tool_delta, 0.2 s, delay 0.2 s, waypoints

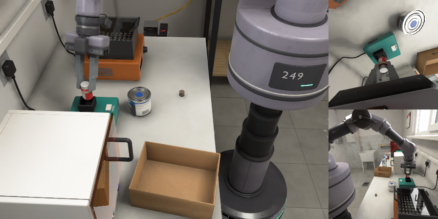R -223 580 709, -11 91 -40, 96 0 -27, 27. Camera 725, 0 69 72, 100 0 0

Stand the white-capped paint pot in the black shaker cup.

R514494532502500501473
